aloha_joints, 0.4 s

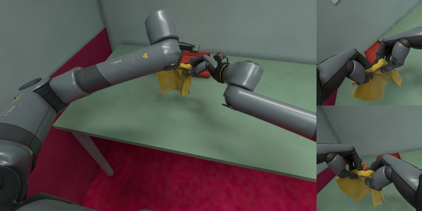R joints 58 60 -66 113 33 -26 113, 623 18 191, 7 82 -57, 100 -3 8, 2, tips 17 39 122, 24 57 124, 6 57 124, -13 54 121. L joints 59 46 -48 113 39 -85 62, 625 61 208, 13 -3 -99, -99 10 -14, 1, tips 16 -39 122, 24 -55 124, 6 -57 125, -13 -51 121. Torso joints 582. Base. Head 13 49. Camera 127 17 534, 64 14 -75, 22 -98 0
[1.031, 0.801, -0.832, 1.973, 0.673, -1.486, 1.076, 0.01, 0.016, -0.039, 0.122, 0.024, -0.055, 0.124, 0.006, -0.057, 0.125, -0.013, -0.051, 0.121, 1.006, 1.045, -1.148, 1.974, 0.570, -0.460, 1.967, 0.02, 0.017, 0.039, 0.122, 0.024, 0.057, 0.124, 0.006, 0.057, 0.124, -0.013, 0.054, 0.121, 0.582, 0.000, 0.000, 0.000, 0.221, 0.849]

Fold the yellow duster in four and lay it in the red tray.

[1.026, 0.806, -0.823, 1.974, 0.688, -1.466, 1.044, 0.00, 0.019, -0.053, 0.117, 0.023, -0.046, 0.120, 0.006, -0.051, 0.122, -0.013, -0.051, 0.121, 1.028, 1.060, -1.167, 1.963, 0.622, -0.412, 1.920, 0.00, 0.018, 0.045, 0.119, 0.024, 0.052, 0.122, 0.006, 0.054, 0.123, -0.013, 0.054, 0.120, 0.582, 0.000, 0.000, 0.000, 0.222, 0.849]
